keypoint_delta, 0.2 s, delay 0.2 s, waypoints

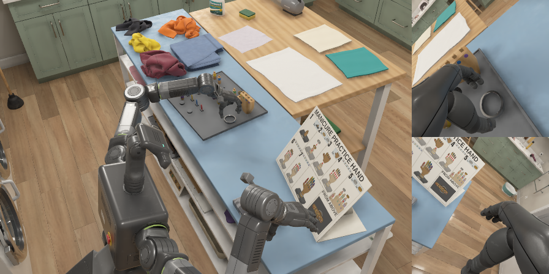R 173 974 664, 0 100 0, 92 0 40, 96, tips 15 -12 123, 21 106 124, 4 106 125, -13 107 122, -28 104 102. L 45 1244 1501, 1 100 0, -90 1 -43, 67, tips 15 -6 124, 24 -88 126, 6 -88 125, -10 -41 66, -22 -39 59. Base. Camera 1296, -4 68 73, 100 5 0

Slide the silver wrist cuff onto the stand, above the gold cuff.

R500500500 L499500500497501499505500502t499500500i500500500m500500500r500500500l500500500 B500500500
